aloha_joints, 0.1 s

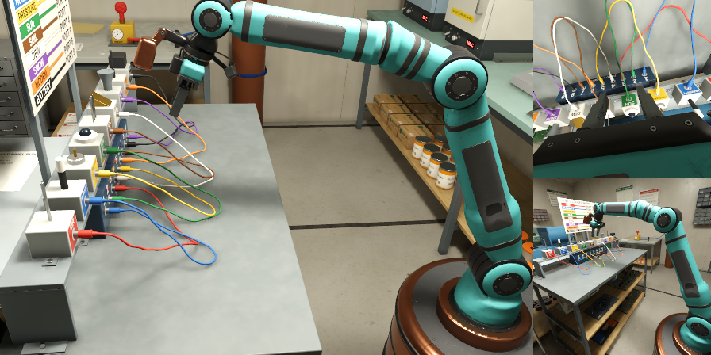R joints 7 20 63 4 73 -9, 937 -95 1081, 40 1 -91, -3 100 0, 50. Base. Camera 842 980 1521, -10 -86 -51, -99 9 4
[0.124, 0.353, 1.102, 0.063, 1.270, -0.158, 0.46, 0.000, 0.000, 0.000]

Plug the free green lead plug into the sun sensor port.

done
